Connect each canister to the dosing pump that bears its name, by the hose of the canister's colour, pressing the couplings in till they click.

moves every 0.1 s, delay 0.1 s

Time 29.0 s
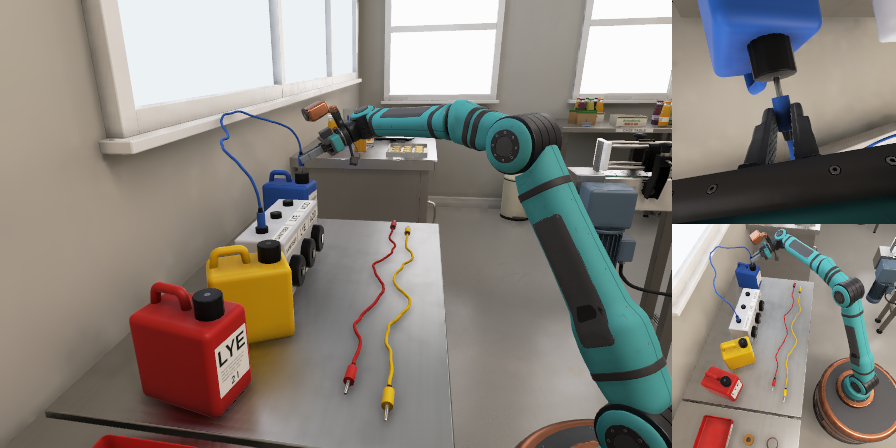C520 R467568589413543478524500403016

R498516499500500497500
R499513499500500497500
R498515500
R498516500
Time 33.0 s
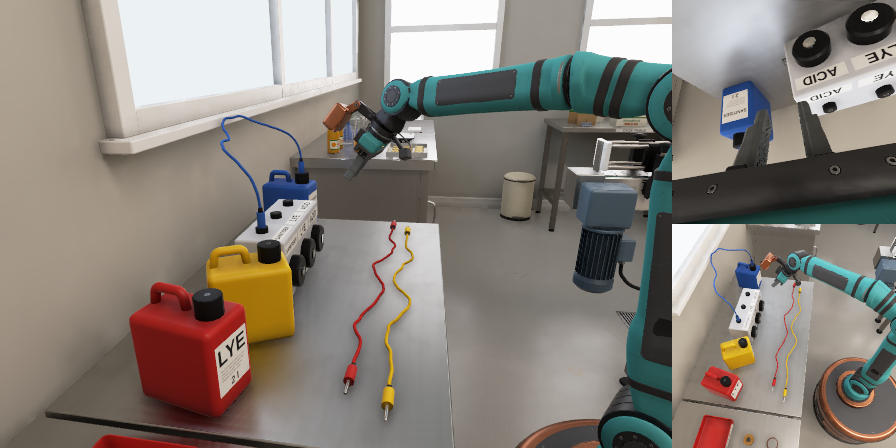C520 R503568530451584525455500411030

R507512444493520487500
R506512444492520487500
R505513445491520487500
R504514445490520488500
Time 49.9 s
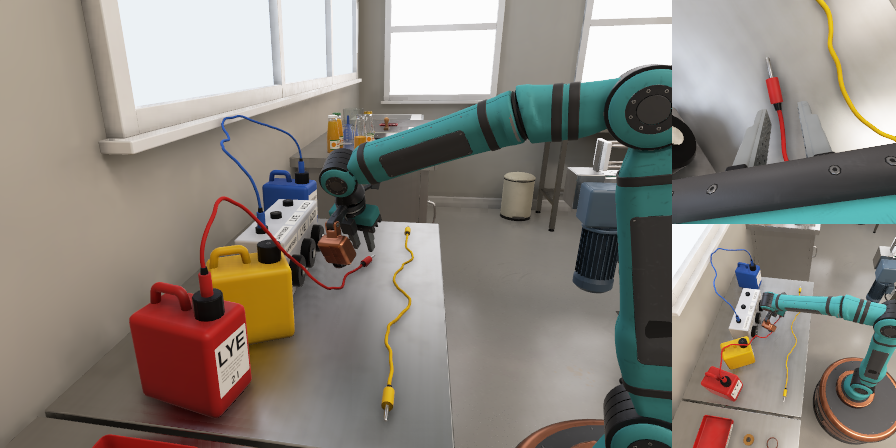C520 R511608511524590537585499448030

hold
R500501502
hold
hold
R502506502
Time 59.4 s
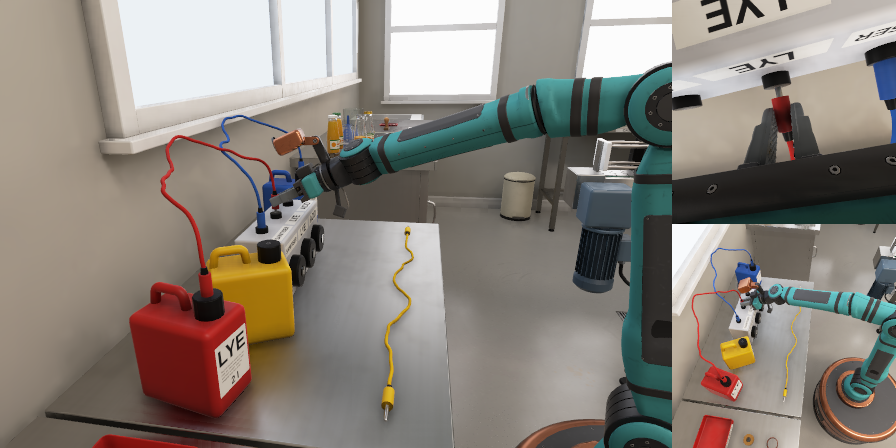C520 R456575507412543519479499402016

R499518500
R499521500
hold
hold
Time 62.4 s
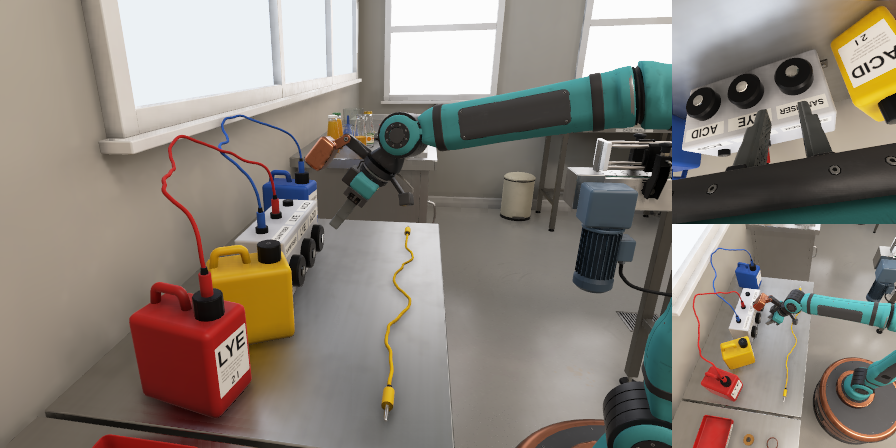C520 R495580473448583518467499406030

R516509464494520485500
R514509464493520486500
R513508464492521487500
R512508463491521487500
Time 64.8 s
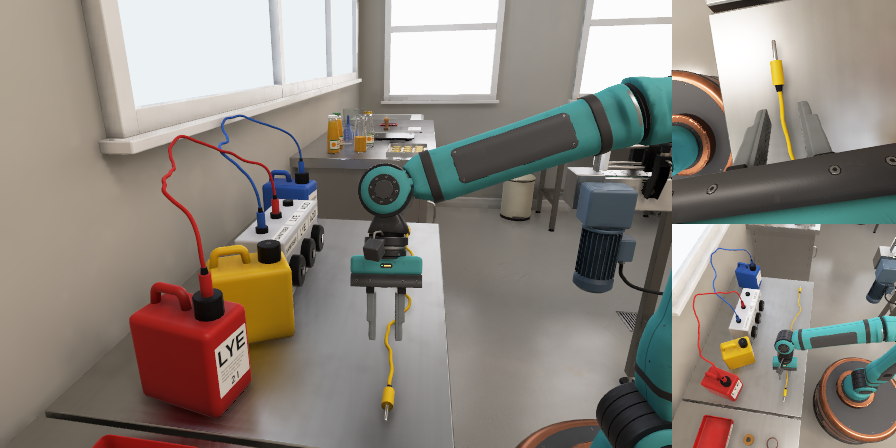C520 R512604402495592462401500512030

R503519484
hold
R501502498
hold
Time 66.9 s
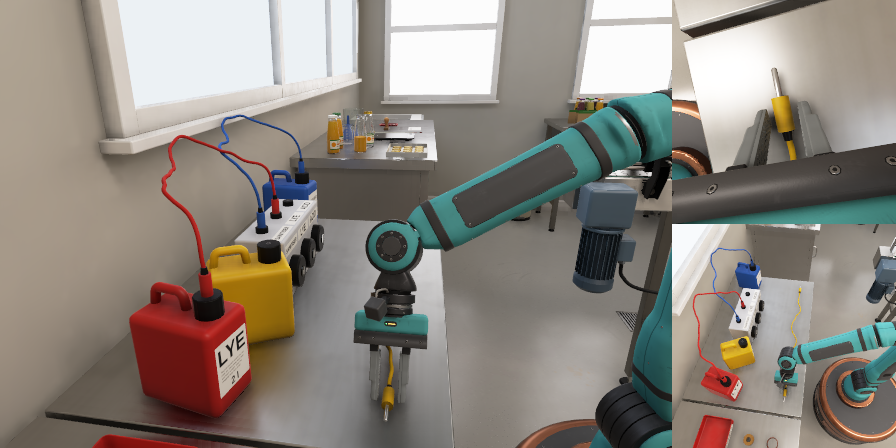C520 R512621391492590457402500519028

hold
hold
R501498501
R501494501
R501488503
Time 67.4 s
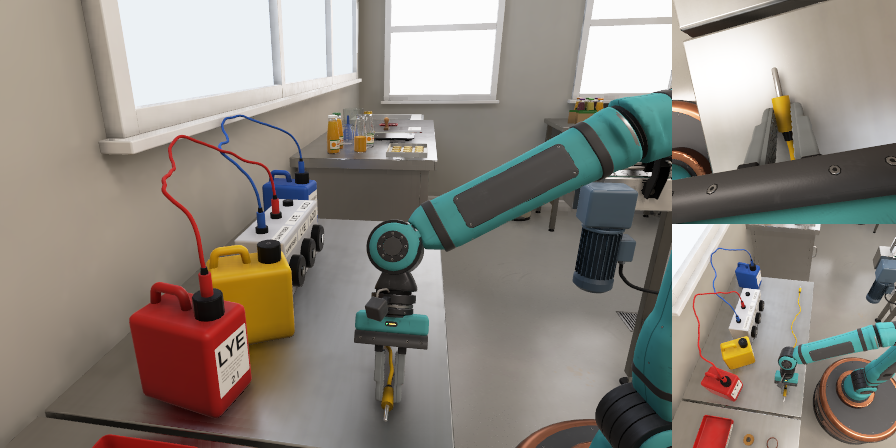C520 R512621391491590457402500519016

R502480504
R502476505
R502480504
hold
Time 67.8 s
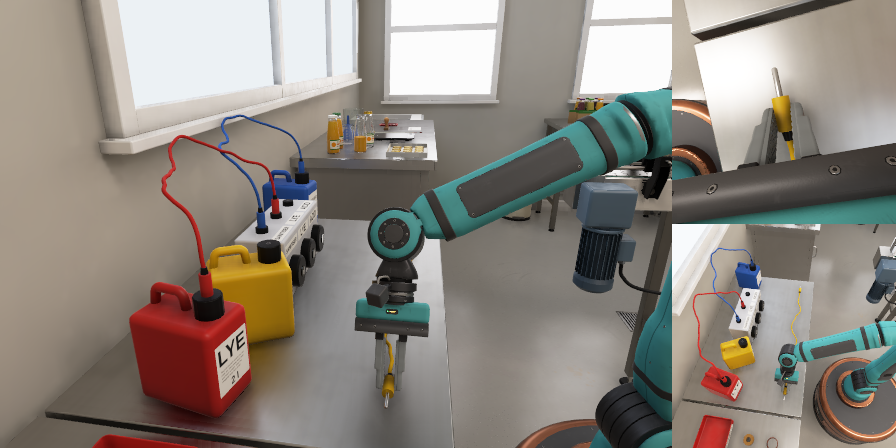C520 R512614392491590457402500519016

hold
hold
hold
R500488501501500500500
R499477503503498499500
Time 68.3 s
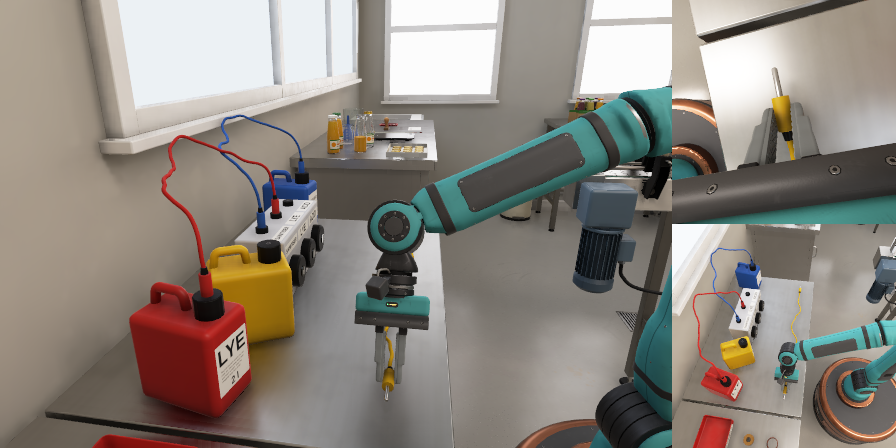C520 R512614393491590457402500519016

R496463507507495499500
R492456512511491499500
R489456515515487499500
R488460516518485499500
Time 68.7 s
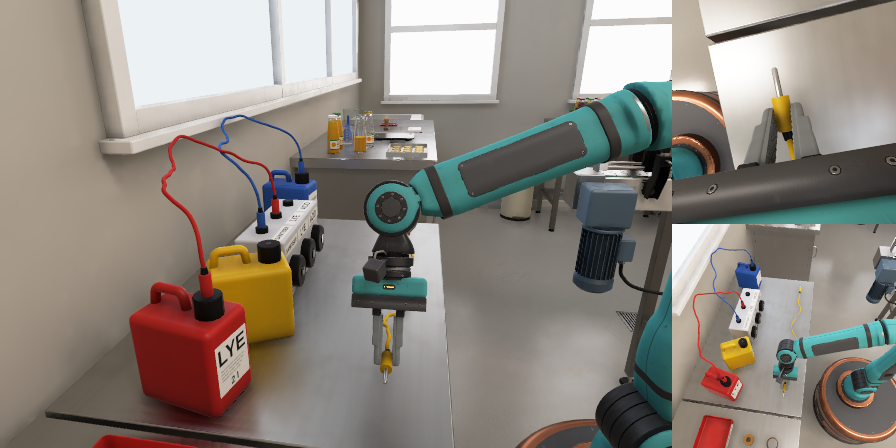C520 R511605394494592462401500515016

R488466516519484500500
R488469516519484501500
R488470516519484502500
R488471517519485502500
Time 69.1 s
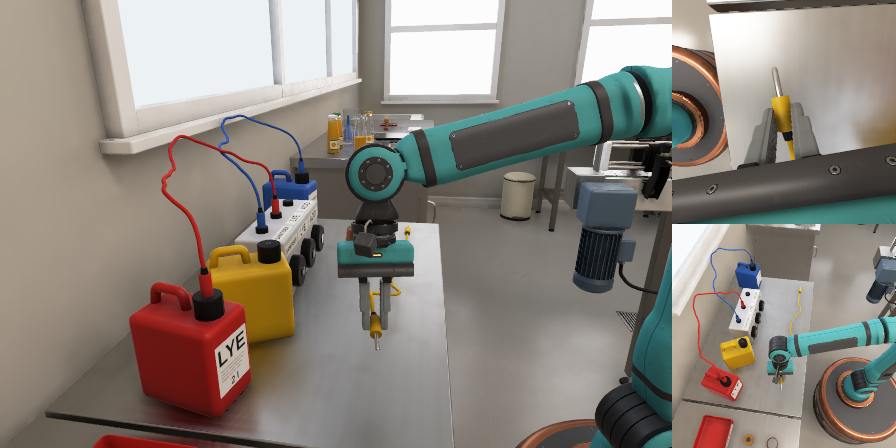C520 R507593400500598481400500497016

R487472517519485503500
R487473517518485504500
R486473518518484505500
R486472518518484506500
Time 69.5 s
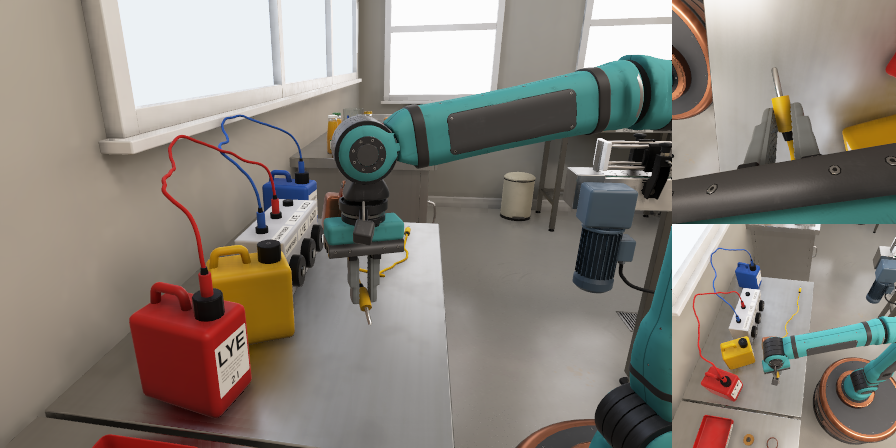C520 R503584405500600502402500480016

R486473519518484507500
R485473519518484508500
R484475519517484509500
R483475519517484509500
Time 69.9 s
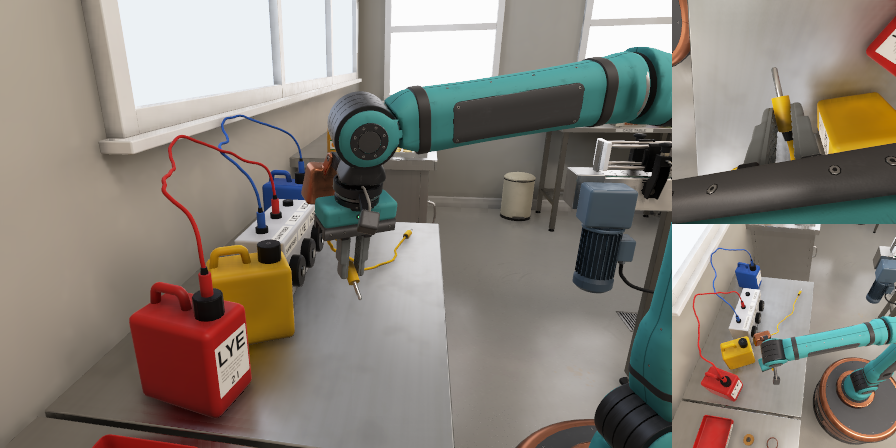C520 R497575412490597524408500461016

R482476520516484510500
R481477520516484511500
R481478520515484512500
R480480520515484512500
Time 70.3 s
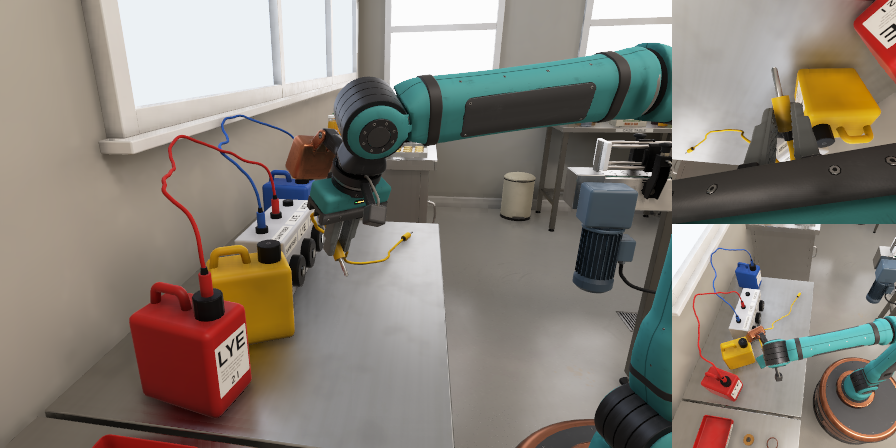C520 R491567419475589538417500445016

R479481520515484513500
R478482521514484514500
R477484521513484514500
R476486522512484515500
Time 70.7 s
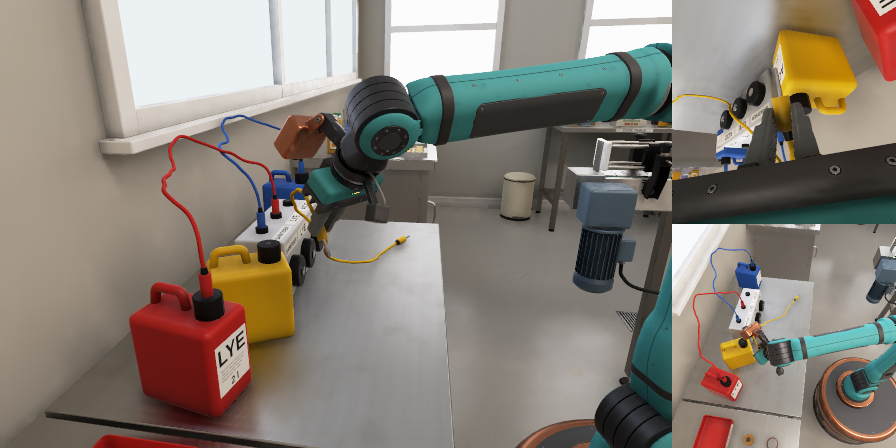C520 R484561426456577546428500431016

R475488522512484515500
R475490522511484516500
R474491523510484517500
R472494524509484517500
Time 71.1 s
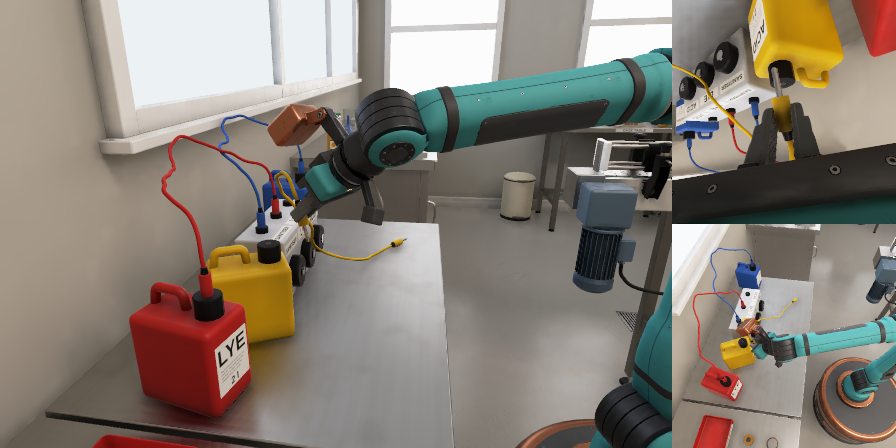C520 R477558432439565546440501420016

R468499526508486516500
R465505527507488514500
R469511524504491510500
R476513518
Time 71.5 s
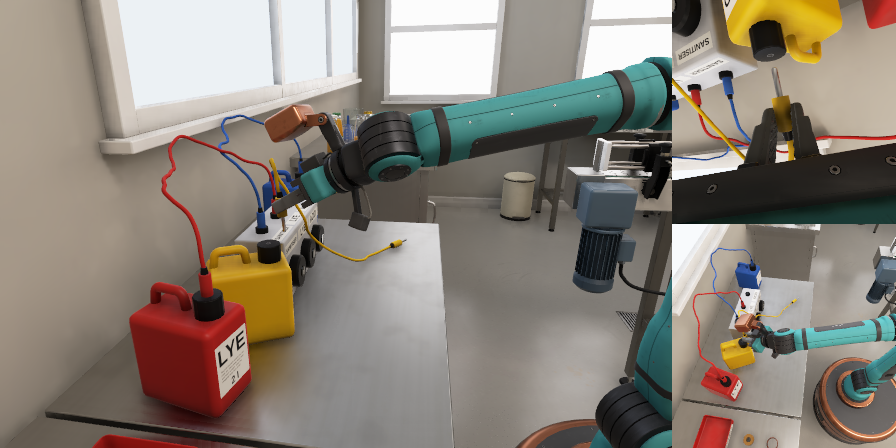C520 R466558442421547540455500411016

R487509510
hold
R500500501501500501500
hold
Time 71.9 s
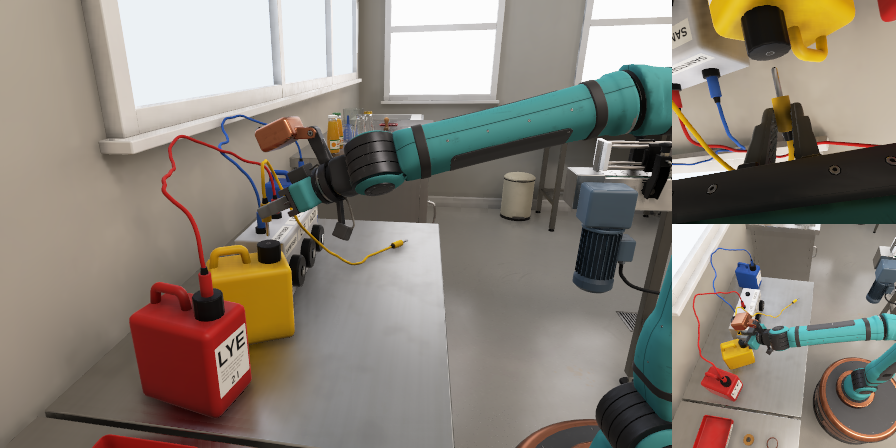C520 R461561445419544538458500409016

hold
R501499501
hold
hold
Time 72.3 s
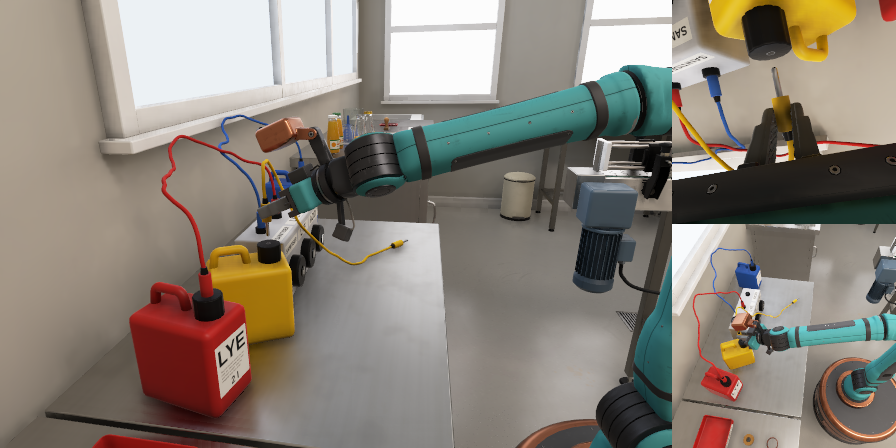C520 R461562446418543538458500409016

hold
R502502500
R502507499500500501500
R502512499
R502515500
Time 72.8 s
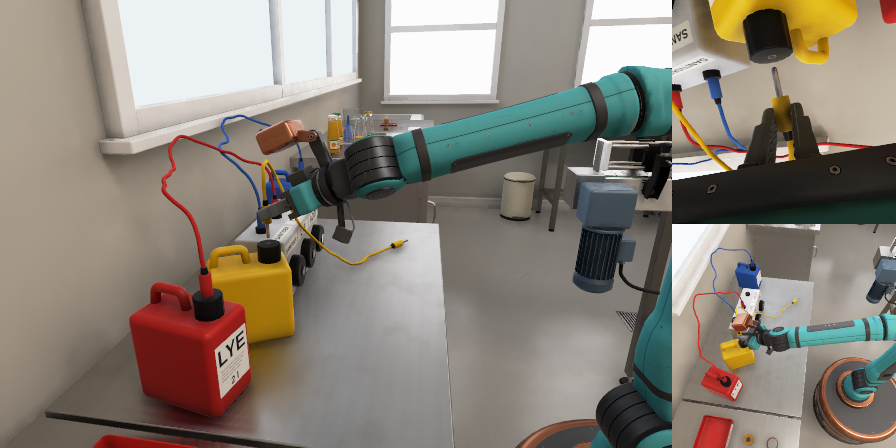C520 R461563445418543538458500409016

R501517500
R501517500
R501516500500500499500
R501514500500500498500
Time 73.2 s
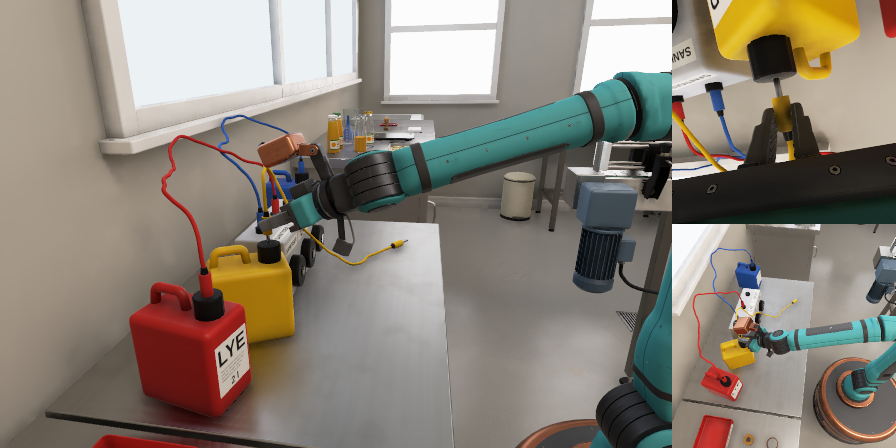C520 R461568445418542538458500409016

R500513500
R499510501499500497500
R499511501
R499511501
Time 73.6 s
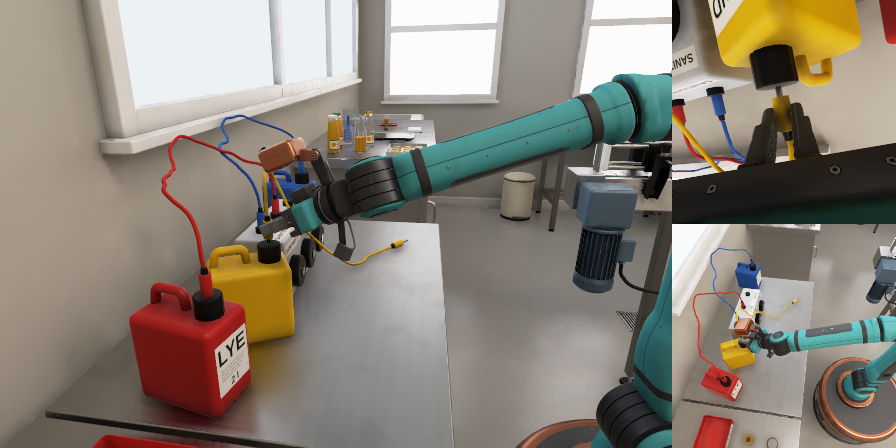C520 R461570445418542538458500409016

R499512500
R499514500500501496500
R499517500
R499520500499500496500
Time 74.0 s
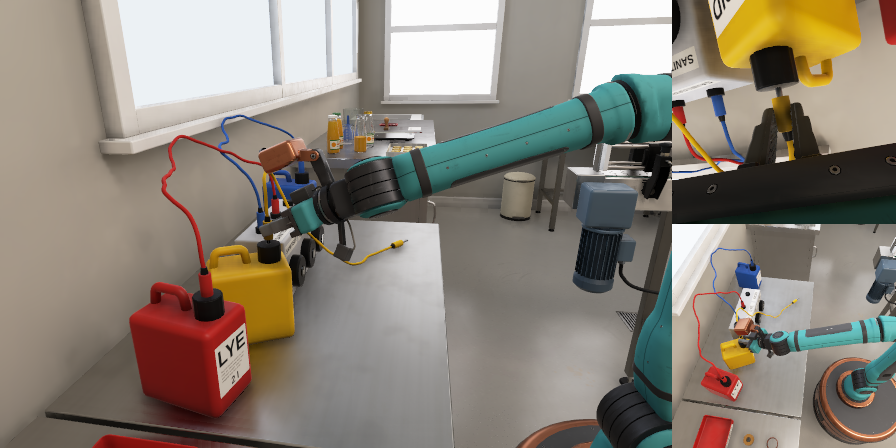C520 R461570445418543538458500409016

R499519501499500497500
R500510500
R500505500500500499500
R501500500500500500500
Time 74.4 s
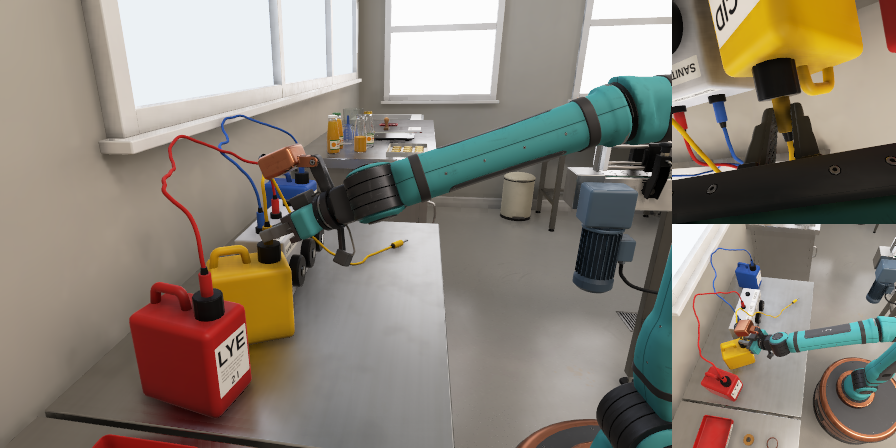C520 R461573445418543538458500409016

R501498500
R501496500
R501496500500500501500
hold
hold
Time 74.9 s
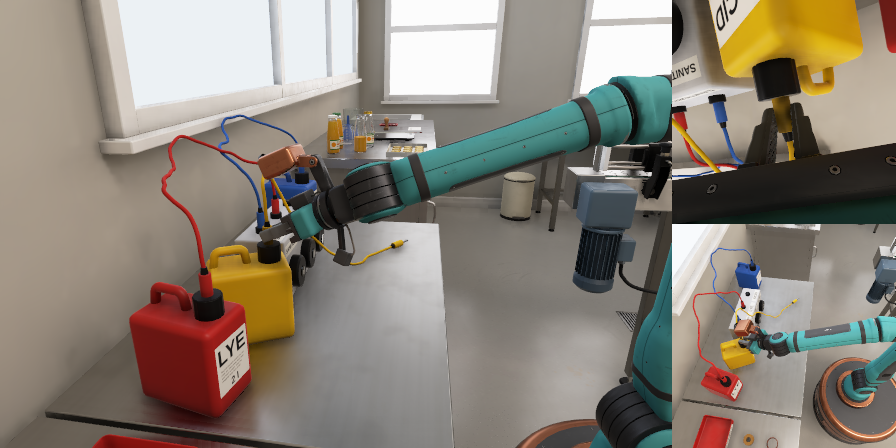C520 R461573445418543538458500409016

hold
hold
R501496500500500501514
hold
hold
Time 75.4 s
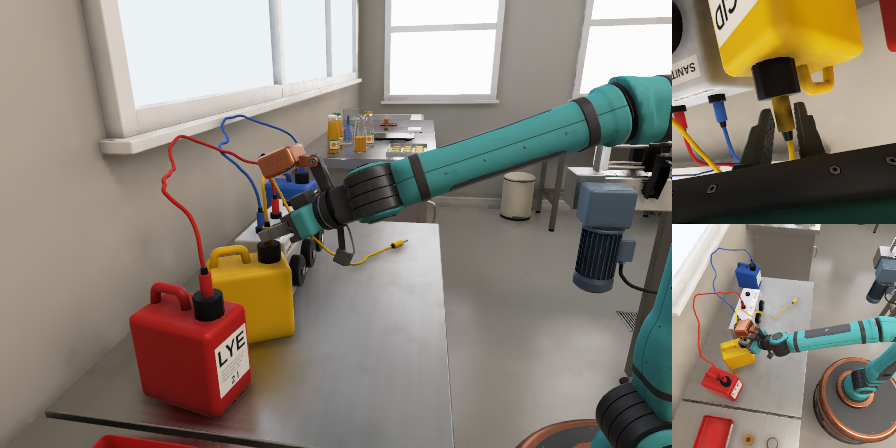C520 R461572445418543538458500409030

hold
R507497499
R516493496500500499500
R532490496499500497500
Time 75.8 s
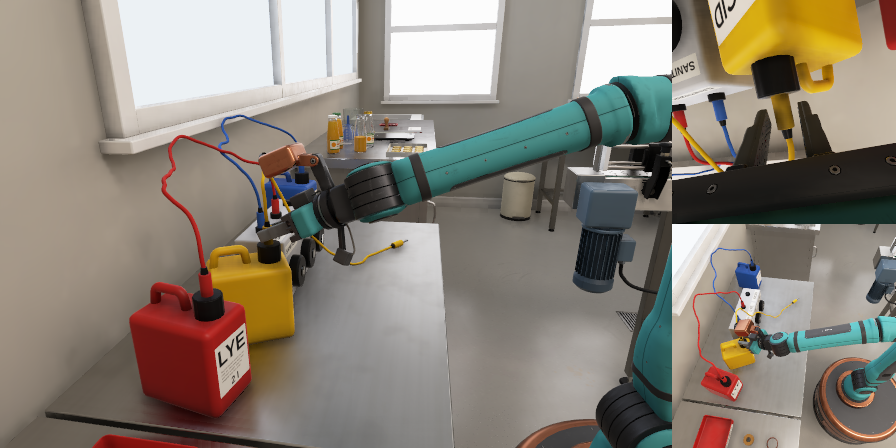C520 R461572445418543538458500409030

R548488498498500494500
R559492505496500491500
R562496513494500487500
R560503522493500483500
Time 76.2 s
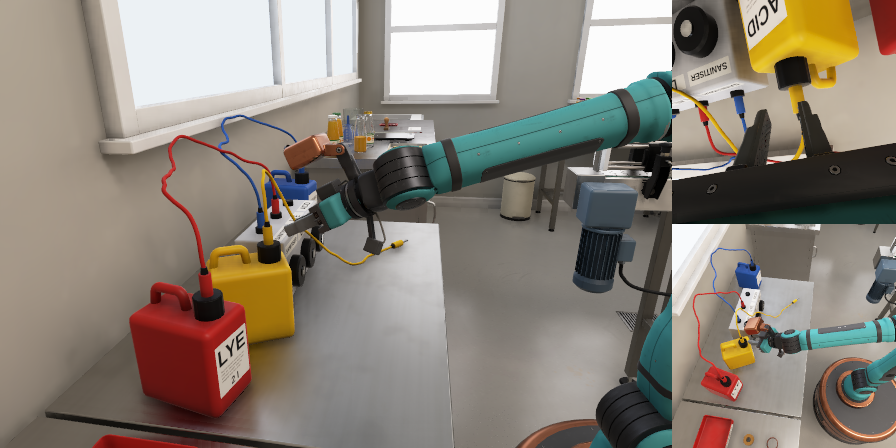C520 R476569445421549537458500409030

R555508528491500480500
R551512534491499478500
R545514539490498477500
R539515542491496477500
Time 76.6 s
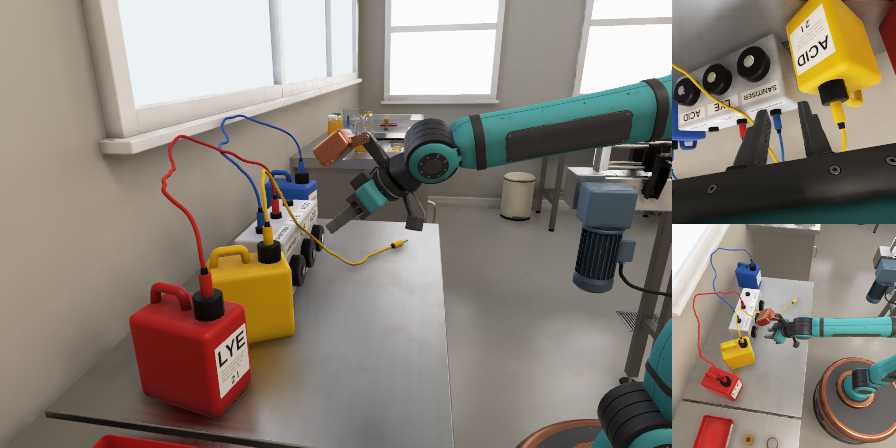C520 R496572455435570530458500409030

R533515544492492478500
R527514544493489480500
R522513543495486482500
R518512541496484482500
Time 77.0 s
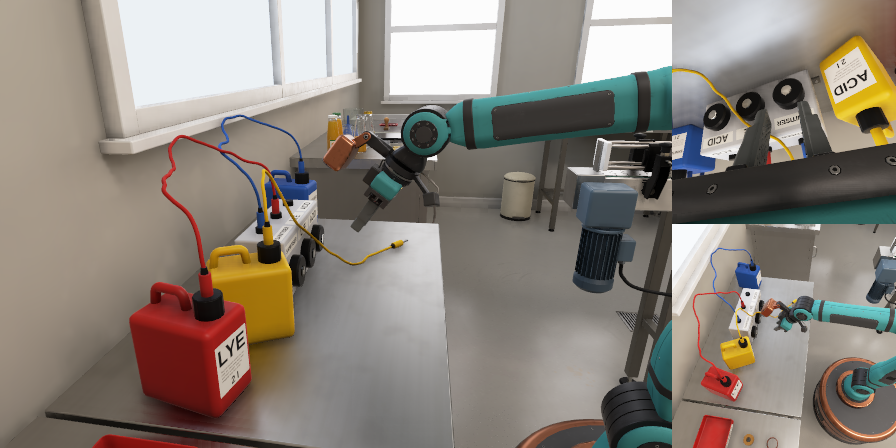C520 R505577467449584518466500406030

R516512540497483483500
R514512540497483483500
R513512541498483483500
R511512542499483483500
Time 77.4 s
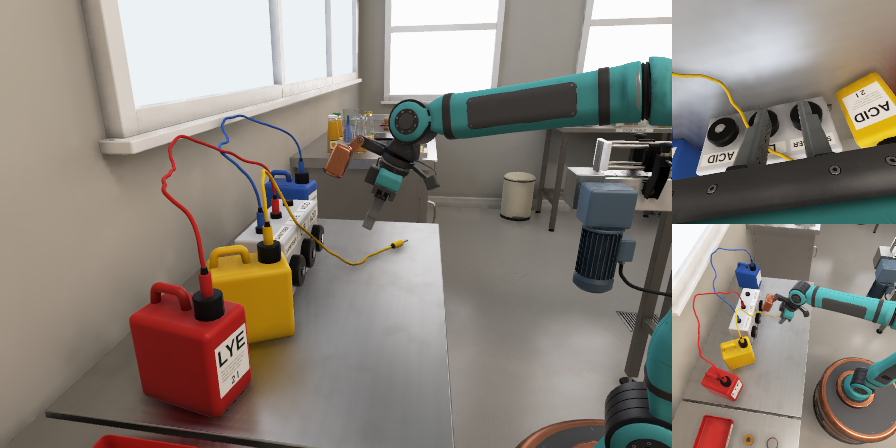C520 R511581480464593506484500401030

R511512542500483482500
R511512541501483482500
R511511541502483483500
R510511541502483483500
